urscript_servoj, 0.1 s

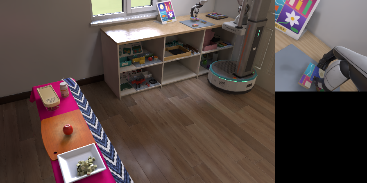R joints -31 24 109 -59 25 68, 630 287 70, 0 0 -100, 100 3 0, 35, tips 21 37 177, 34 92 179, 9 93 177, -14 58 84, -30 58 76. Torso joints 486. Base. Camera -2009 2561 1005, 74 -39 -54, -46 -89 1
servoj([-0.5371, 0.4234, 1.8963, -1.0228, 0.4387, 1.1849])
rq_move(190)
set_thumb([0.021, 0.037, 0.177])
set_index([0.034, 0.092, 0.179])
set_middle([0.009, 0.093, 0.177])
set_ring([-0.014, 0.058, 0.084])
set_little([-0.030, 0.058, 0.076])
set_torso([0.486])
set_base([0.000, 0.000, 0.0000])

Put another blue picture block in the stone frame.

servoj([-0.4703, 0.3919, 1.9319, -0.8956, 0.3360, 0.9898])
rq_move(217)
set_thumb([0.022, 0.047, 0.174])
set_index([0.033, 0.085, 0.177])
set_middle([0.009, 0.090, 0.176])
set_ring([-0.014, 0.059, 0.080])
set_little([-0.030, 0.058, 0.073])
set_base([0.000, 0.000, 0.0004])
